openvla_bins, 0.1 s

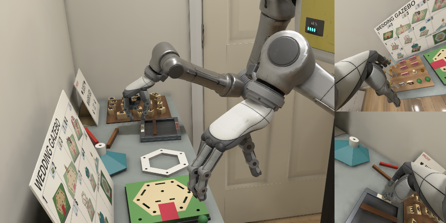R -103 17 1304, 5 92 39, -100 4 4, 11, tips 15 32 134, 17 70 136, 7 47 80, -11 43 71. L 104 117 675, 5 92 40, 91 -21 36, 104, tips 9 10 133, 25 -112 135, 6 -113 135, -11 -113 131. Base. Camera 596, -5 -92 -39

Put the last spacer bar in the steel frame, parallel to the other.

113 131 123 128 132 129 25 128 128 128 128 128 128 128 128 128 128 128 128 128 128 128 128 128 128 255 128 128 128 128 128 128 128 128 128 128 128 128 128 128 128
